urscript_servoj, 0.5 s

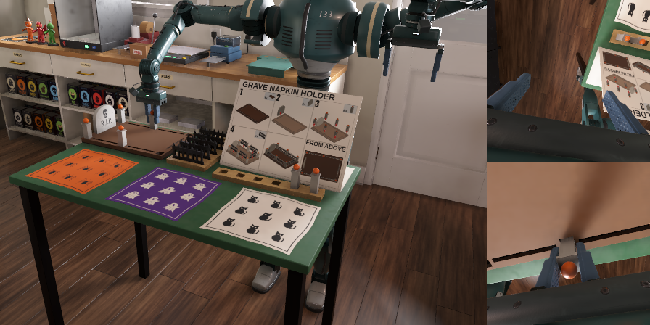R joints 67 97 -102 98 87 -55 1, 276 -551 56, -1 0 -100, 1 -100 0, 25. L joints -15 116 27 110 117 -90 30, 374 372 373, 0 0 -100, 0 -100 0, 110. Torso joints 459. Base. Camera 1599 457 634, -82 -38 -42, -43 90 2
servoj([1.1738, 1.6888, -1.7888, 1.7133, 1.5229, -0.9645, 0.0229]) # right
rq_move(197) # right
servoj([-0.2545, 2.0310, 0.4628, 1.9181, 2.0473, -1.5767, 0.5151]) # left
rq_move(0) # left
set_torso([0.459])
set_base([0.000, 0.000, 0.0000])

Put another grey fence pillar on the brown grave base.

servoj([1.1736, 1.6911, -1.7871, 1.7173, 1.5203, -0.9656, 0.0257]) # right
rq_move(153) # right
